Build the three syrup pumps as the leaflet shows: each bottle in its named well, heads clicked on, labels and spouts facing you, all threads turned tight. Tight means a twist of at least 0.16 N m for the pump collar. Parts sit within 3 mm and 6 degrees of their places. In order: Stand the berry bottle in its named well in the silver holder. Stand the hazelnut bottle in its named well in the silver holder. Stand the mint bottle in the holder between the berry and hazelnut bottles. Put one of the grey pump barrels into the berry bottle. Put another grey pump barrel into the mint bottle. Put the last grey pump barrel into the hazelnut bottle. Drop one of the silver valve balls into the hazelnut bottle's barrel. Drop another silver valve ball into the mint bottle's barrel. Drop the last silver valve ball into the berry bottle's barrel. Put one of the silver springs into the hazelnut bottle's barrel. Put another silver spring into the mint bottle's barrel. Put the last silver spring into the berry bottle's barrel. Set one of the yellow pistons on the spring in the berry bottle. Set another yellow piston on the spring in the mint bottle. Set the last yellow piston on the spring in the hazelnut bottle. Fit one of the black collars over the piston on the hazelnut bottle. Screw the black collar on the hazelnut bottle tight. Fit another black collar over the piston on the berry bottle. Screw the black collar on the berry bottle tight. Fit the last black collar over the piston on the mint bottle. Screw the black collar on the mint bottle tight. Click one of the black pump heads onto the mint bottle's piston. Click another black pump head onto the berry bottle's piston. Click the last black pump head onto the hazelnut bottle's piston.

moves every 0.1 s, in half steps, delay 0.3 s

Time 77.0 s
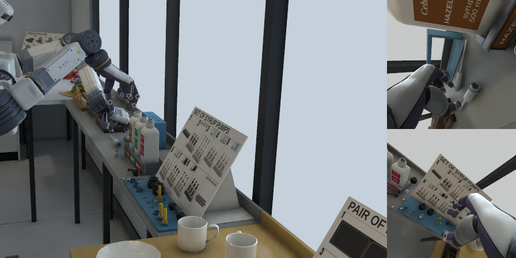C514 R446582649500600500593500538038t515521625i523573625m507573625r490540566l479539559e378575583 L422641798477575562406500465021t515478624i515428625m507457574r490460566l479461560e370556815

L499548502500502500500e508540500
L500540500
L499532498
L500524500
hold
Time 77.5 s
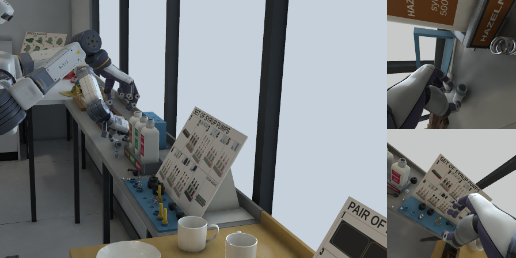C514 R446582649500600500593500538038t515521625i523573625m507573625r490540566l479539559e378574583 L422650798478575562406500466021t515478624i515428625m507457574r490460566l479461560e372565816

hold
hold
Lt500494500i500506500
L500500500t500488500i500511500
Lt500491500i500509500
Lt501495499i501505499m500500499r500500499l500500499
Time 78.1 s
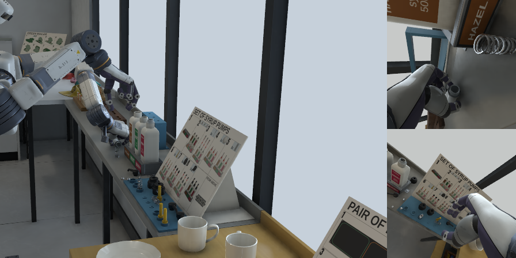C514 R446582649500600500593500538038t515521625i523573625m507573625r490540566l479539559e378574583 L422655798478575562406500466021t515478624i515428625m507457574r490460566l479461560e373568816

Lt501491497i501510497m500500497r500500497l500500498
Lt502484495i503515495l501500497
Li502515495m500500497r500500497
Lt501484495i502516494m500500497r500500497l501499497
Lm500500497r500500497
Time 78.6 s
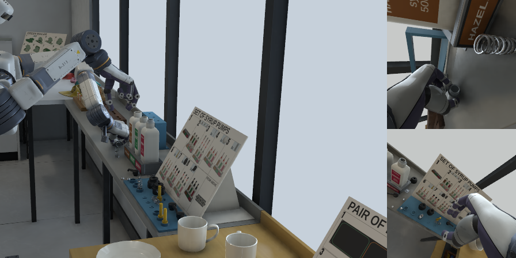C514 R446582649500600500593500538038t515521625i523573625m507573625r490540566l479539559e378574583 L422655798478575562406500466008t515469624i515437625m507456573r490460564l479461558e373568816

Li503516495m500500497r500500497l500500498
Lm500500497r500500497l500500498
hold
L500490500t502484495m500500497r500499498l500499498
L500474500
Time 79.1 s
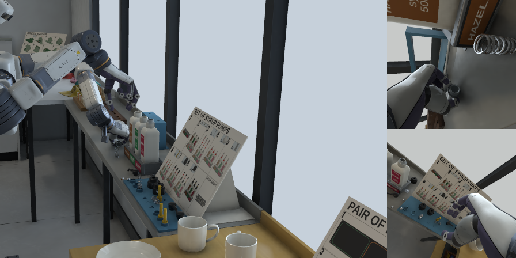C514 R446582649500600500593500538038t515521625i523573625m507573625r490540566l479539559e378574583 L422655798478575562406500466007t515469624i515437625m507456568r490460560l479460555e373568816

L502452499m500500497
L502432499m500499498r499499499l500499499e485452507
L503414495498502499500e478442511
L505400490493504498500e471438515
L508392485489504497500r500498499e465436517
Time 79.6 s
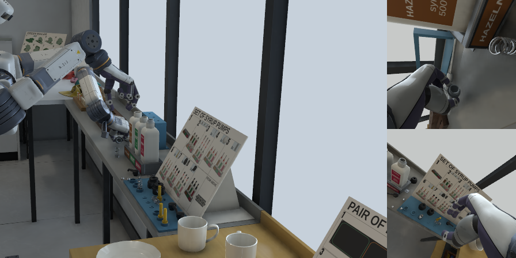C514 R446582649500600500593500538038t515521625i523573625m507573625r490540566l479539559e378574583 L422651798478575562406500467007t515469624i516437625m507456564r490459557l479459552e372565817

L510386484487504498500e463436515
L513382481486506496500e460440514
L513380481486506496500e460444512
L513384481486506496500e461450510
L513382481484506496500e464454507
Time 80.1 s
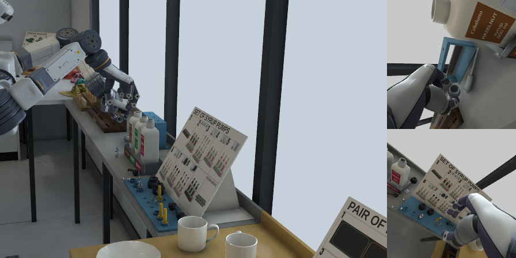C514 R446582649500600500593500538038t515521625i523573625m507573625r490540566l479539559e378574583 L424624795482580557405500470007t515469624i516437625m507455563r490457556l478458551e365551820

L513382481484506496500e466456504
L513382481484508496500e468460499
L513384479486508496500e474464495
L513382479486506496500e477466494
L517390474477510494500e484474494
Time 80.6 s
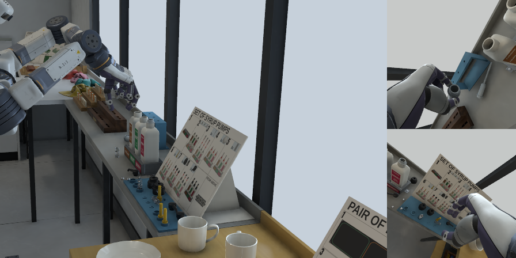C514 R446582649500600500593500538038t515521625i523573625m507573625r490540566l479539559e378574583 L427595790488587547403500475007t515469624i516437625m507455563r490457556l478458551e355538822

L526410463465514494500
L534436452452520494500
L538466447446524493500
L541490444442524495500
L541500444441524497500
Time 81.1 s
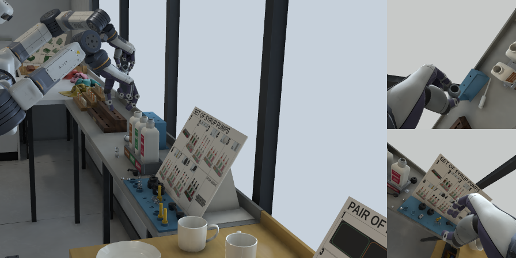C514 R446582649500600500593500538038t515521625i523573625m507573625r490540566l479539559e378574583 L432569782495596529401500484007t515469624i516437625m507455563r490457556l478458551e350531822

L543502443439524500500
L543504443440524502500e531562507
L547506440439524504500e541562496
L548506437441524505500
L549508435442524507500
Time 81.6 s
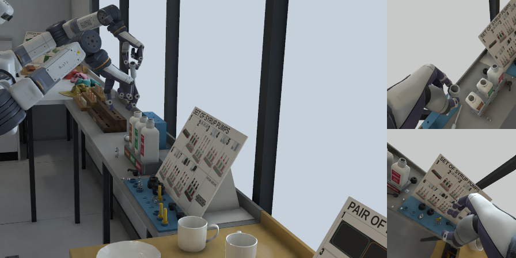C514 R446582649500600500593500538038t515521625i523573625m507573625r490540566l479539559e378574583 L441567767499599486400499503007t515469624i516437625m507455563r490457556l478458551e355543826

L546508438448522507500
L538506447457518509500
L528504460471512507500t503484495
L514502479482506503500
hold
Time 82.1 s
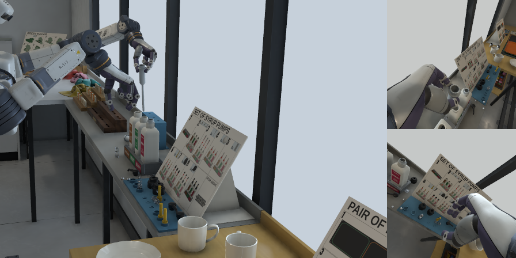C514 R446582649500600500593500538038t515521625i523573625m507573625r490540566l479539559e378574583 L453567749485578439403501525007t515469624i516437625m507455563r490457556l478458551e367559821

L499500498
L500500500
hold
L500502500
L498512499
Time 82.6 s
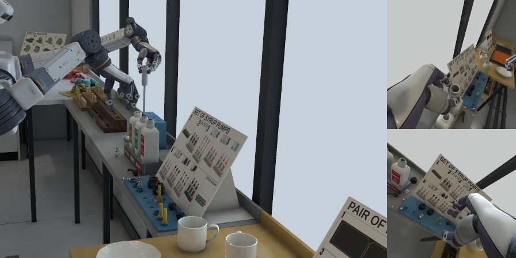C514 R446582649500600500593500538038t515521625i523573625m507573625r490540566l479539559e378574583 L455567745481571432404502529007t516469624i516437625m507455563r490457556l478458551e372565817

L497528497499500498500
L498552499
L500568500e494532514
L500580500e492538515
L500582500e493540512
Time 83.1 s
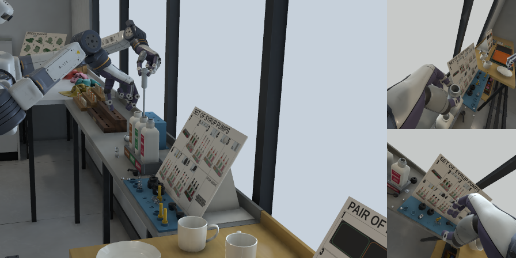C514 R446582649500600500593500538038t515521625i523573625m507573625r490540566l479539559e378574583 L455571744481571432404502529007t516469624i516437625m507455563r490457556l478458551e371566818

L498584501e493544512
L498578501
L498564501
L500548500
L500536500
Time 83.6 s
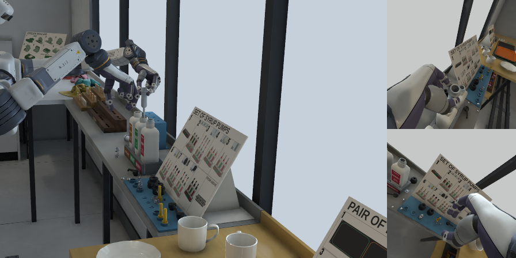C514 R446582649500600500593500538038t515521625i523573625m507573625r490540566l479539559e378574583 L455590744481571432404502529007t516469624i516437625m507455563r490457556l478458551e370576821

L500536500
L500540500
L500546500
L500544500
L500534500
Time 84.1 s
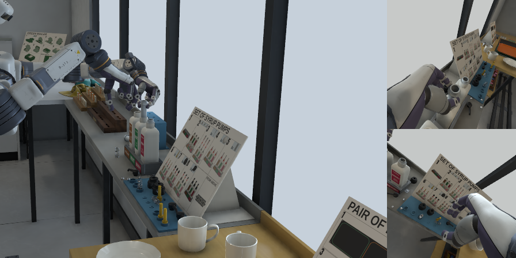C514 R446582649500600500593500538038t515521625i523573625m507573625r490540566l479539559e378574583 L455602745481571432404502529007t516469624i516437625m507455563r490457556l478458551e369583822

L500518500
hold
hold
Lt501488497i501512496
Lt500496499i500504499
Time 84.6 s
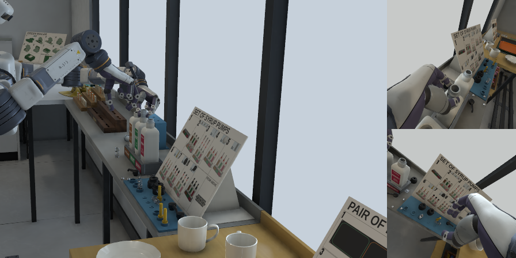C514 R446582649500600500593500538038t515521625i523573625m507573625r490540566l479539559e378574583 L455610745481571432404503529007t516469624i516437625m507455563r490457556l478458551e368588822

Lt500501500i500499500
Lt500503500i500497500
Lt500505500i500495500
Lt499509500i500491500m500501505r500502504l500501501
Li500493500m500502507r500501503l501502505
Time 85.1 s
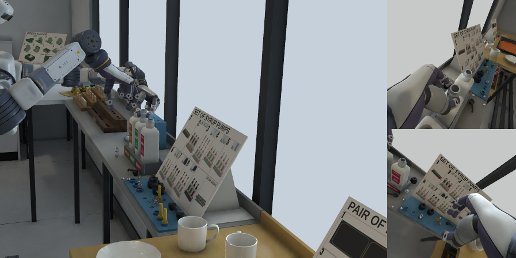C514 R446582649500600500593500538038t515521625i523573625m507573625r490540566l479539559e378574583 L455610745481571432404502529010t516470624i516435625m507455563r490457556l478458551e368588822

Lt500504500m500502507r500502507l500501504
Lt500501500m499500506l500501502
Lr500500504l500500502
Lm500499503r500500502
Lr500500502
